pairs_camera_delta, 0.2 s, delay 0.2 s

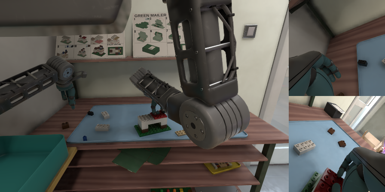R 83 91 708, 2 93 35, 93 -15 33, 7, tips 18 31 106, 18 63 107, 7 43 68, -10 41 60. L -355 43 718, 3 94 34, 49 28 -83, 43, tips 15 -18 124, 24 -76 126, 6 -76 125, -10 -40 66. Base. Camera 399, -3 -94 -34

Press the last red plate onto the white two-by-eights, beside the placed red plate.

R: position x=+1 y=+11 z=-2 rotation rx=-0.6 ry=+0.2 rz=-0.2 grip=-7 thumb thumb_x=+0 thumb_y=+7 thumb_z=-2 index index_x=+1 index_y=-7 index_z=-2 middle middle_x=+0 middle_y=-1 middle_z=+1 ring ring_x=+0 ring_y=-1 ring_z=+2 | L: position x=+0 y=+0 z=-1 rotation rx=-0.1 ry=+0.0 rz=+0.0 grip=+1 thumb thumb_x=+0 thumb_y=+0 thumb_z=+0 index index_x=+0 index_y=-1 index_z=+0 middle middle_x=+0 middle_y=+0 middle_z=+0 ring ring_x=+0 ring_y=+0 ring_z=+0 | base forward=+0 left=+0 turn_left=+0.0
